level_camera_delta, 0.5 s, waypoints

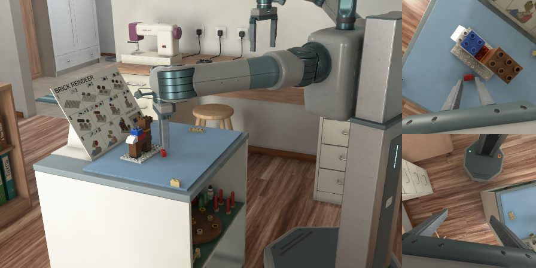R 269 355 1971, 0 100 0, -72 0 -70, 128. L -147 629 1528, 0 100 0, -31 0 95, 37. Camera 685, -1 36 93, 100 2 0

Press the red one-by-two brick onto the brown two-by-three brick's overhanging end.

R500500500 L501529500
